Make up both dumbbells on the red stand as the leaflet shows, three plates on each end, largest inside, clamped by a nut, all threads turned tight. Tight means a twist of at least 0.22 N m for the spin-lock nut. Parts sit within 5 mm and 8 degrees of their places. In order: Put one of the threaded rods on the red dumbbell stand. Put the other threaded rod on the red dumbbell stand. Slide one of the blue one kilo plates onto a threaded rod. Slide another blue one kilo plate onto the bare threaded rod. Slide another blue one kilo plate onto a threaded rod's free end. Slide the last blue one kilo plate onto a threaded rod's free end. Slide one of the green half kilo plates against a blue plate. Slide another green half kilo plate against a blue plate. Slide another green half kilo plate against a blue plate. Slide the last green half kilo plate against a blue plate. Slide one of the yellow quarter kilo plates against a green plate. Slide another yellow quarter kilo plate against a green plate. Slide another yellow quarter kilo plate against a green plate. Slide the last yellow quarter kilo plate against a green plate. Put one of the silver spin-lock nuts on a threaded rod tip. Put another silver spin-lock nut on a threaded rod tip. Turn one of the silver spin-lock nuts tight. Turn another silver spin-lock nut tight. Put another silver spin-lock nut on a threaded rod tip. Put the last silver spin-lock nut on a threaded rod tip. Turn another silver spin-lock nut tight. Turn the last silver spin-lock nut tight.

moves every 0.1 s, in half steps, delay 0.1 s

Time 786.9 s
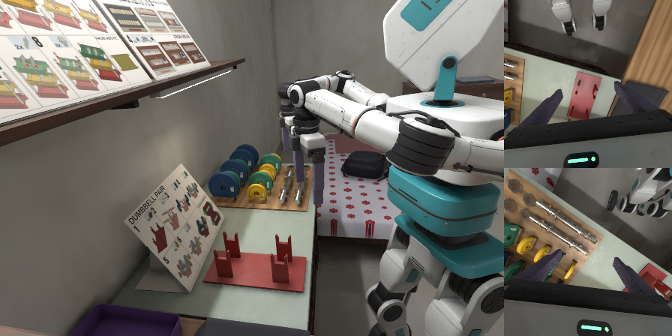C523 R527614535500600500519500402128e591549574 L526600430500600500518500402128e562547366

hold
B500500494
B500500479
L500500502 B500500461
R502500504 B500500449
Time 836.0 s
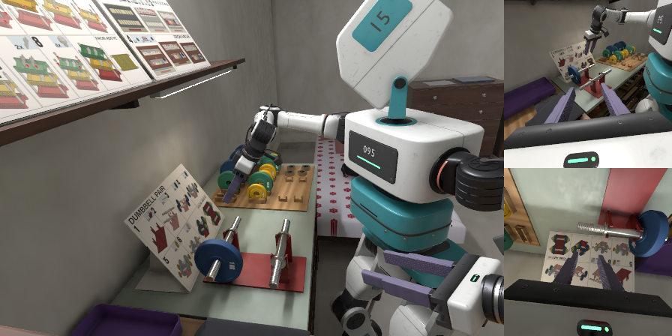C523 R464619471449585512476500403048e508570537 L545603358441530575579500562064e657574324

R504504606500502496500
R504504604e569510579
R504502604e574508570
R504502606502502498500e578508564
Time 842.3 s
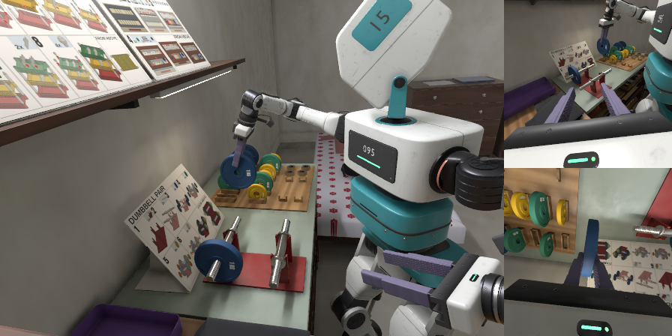C523 R470610516467594510475501403024e537573567 L545603358441530575579500562064e657574324

R518494391498500498500
R520496393498498498500
R520496393498498496500
R518496393e442476428
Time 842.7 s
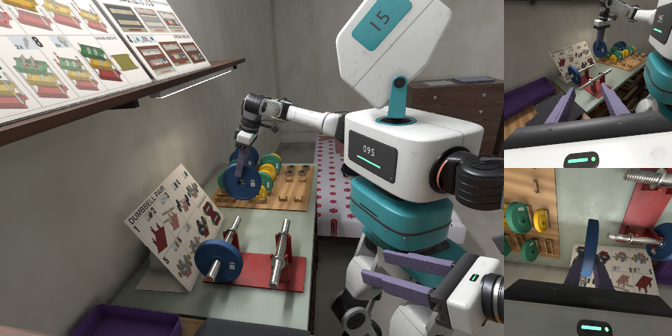C523 R474610492469595508475500403024e522569555 L545603358441530575579500562064e657574324

R518494393500500498500e445474420
R520494391500498496500e455464419
R518494391498498496500e462462416
R516492394498500498500e468468415
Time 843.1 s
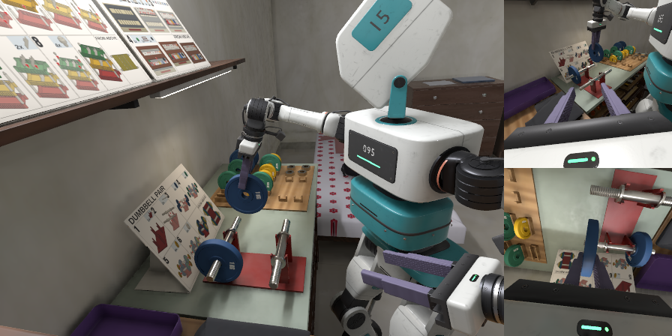C523 R478611468473596508475501403024e510563537 L545603358441530575579500562064e657574324

R519496395498500498500e471478407
R518496393498498498500e475488404
R520494393498498496500e483488401
R520494393e491488400
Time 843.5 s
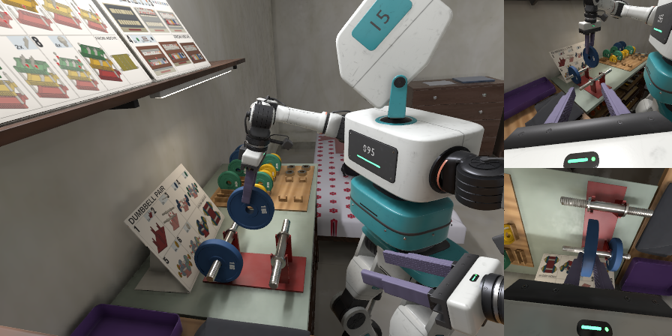C523 R482611444475597507475501403024e503558517 L545603358441530575579500562064e657574324

R518496393498498498500e497492400 Le500494500
R518496393498498498500e503496399
R518496393498500498500e511496398
R518498393498500498500e519498399
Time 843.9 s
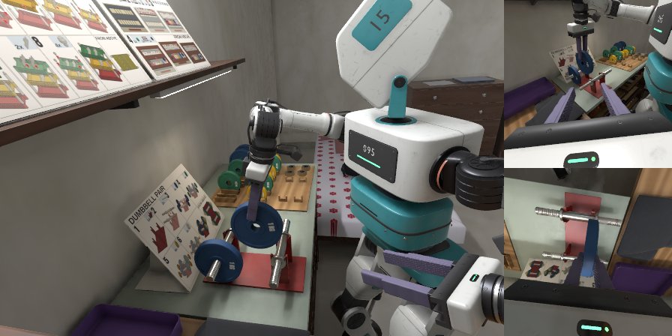C523 R486611421478597506476501403024e502557494 L545603358441530575579500562064e657573324

R516500394498498496500e527502400
R517504398e533506402
R514518412498498498500e533512418
R511536432e525520439
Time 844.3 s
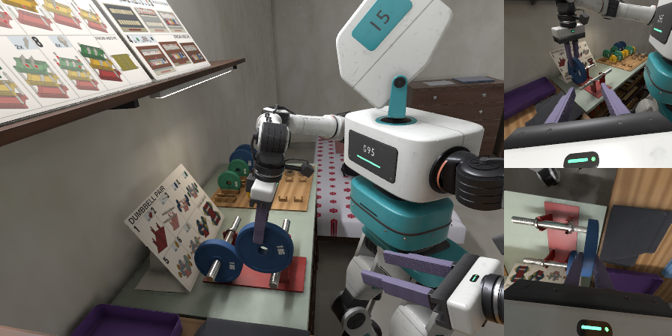C523 R489613400480598506476501403024e508558470 L545603358441530575579500562064e657573324

R506564461e510532465
R502586480e497548488
R499590494e492550497
R502578498500500498500
